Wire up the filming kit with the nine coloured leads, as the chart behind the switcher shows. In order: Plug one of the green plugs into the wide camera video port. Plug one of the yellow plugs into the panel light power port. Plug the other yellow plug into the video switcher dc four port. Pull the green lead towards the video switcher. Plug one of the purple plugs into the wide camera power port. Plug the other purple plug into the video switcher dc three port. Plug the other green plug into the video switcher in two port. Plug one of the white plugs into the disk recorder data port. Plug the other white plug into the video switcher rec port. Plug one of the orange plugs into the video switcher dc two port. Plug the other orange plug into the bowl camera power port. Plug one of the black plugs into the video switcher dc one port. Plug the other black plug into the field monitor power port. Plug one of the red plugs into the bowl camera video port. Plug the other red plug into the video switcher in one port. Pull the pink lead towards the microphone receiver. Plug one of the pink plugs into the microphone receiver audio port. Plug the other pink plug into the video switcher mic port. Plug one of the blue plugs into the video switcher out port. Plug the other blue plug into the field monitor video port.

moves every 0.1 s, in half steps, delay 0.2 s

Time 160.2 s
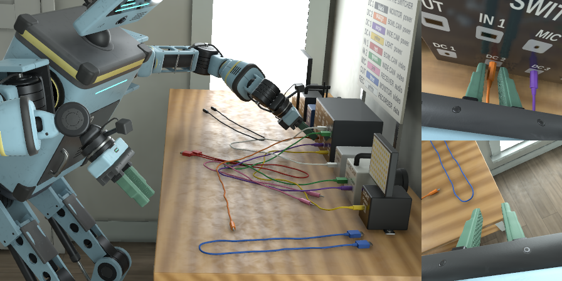C519 R473631538569571486481500402030e359602537 L592659734577564503504500400022e499610787

L481486501
L466472501
L450458494500502500500
L441446481500506500515
L439434449501516502500
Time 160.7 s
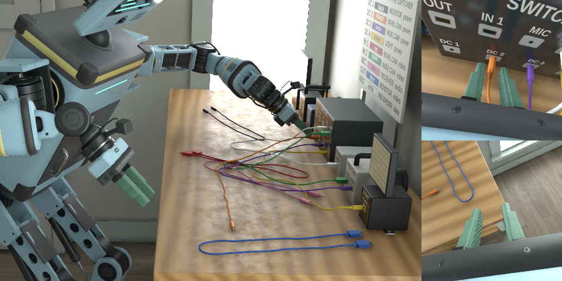C519 R474631538569571486481500402030e359602537 L587655734577564503504500400022e497609789

L442432418501526502500
L445434395501532502500e520480481
L446446386501534502500e531480469
L446466380501536502500e536488460
L442486375501538502500e540496450
